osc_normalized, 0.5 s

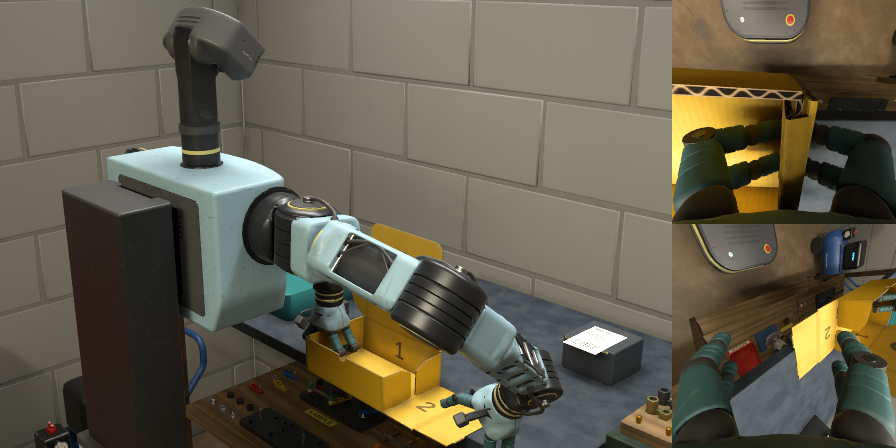R 317 -358 912, 16 62 -77, 19 74 64, 111, tips 19 -64 132, 19 64 132, -19 64 132, -19 -64 132. L 402 91 855, 0 0 -100, 0 100 0, 3, tips 19 12 106, 19 -7 104, -19 -8 104, -19 10 105. Base. Camera -670 -1120 1669, 64 71 -30, 74 -67 -1

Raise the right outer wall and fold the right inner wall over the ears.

[-0.033, -0.067, -0.304, 0.133, -0.041, 0.048, -1.00, 0.000, 0.000, 0.000, 0.000, 0.000, 0.000, 0.000, 0.000, 0.000, 0.000, 0.000, 0.000, 0.000, 0.000, 0.000, 0.000, 0.000, 0.000, 1.00, 0.000, 0.000, 0.000, 0.000, 0.000, 0.000, 0.000, 0.000, 0.000, 0.000, 0.000, 0.000, 0.000, 0.000, 0.000]
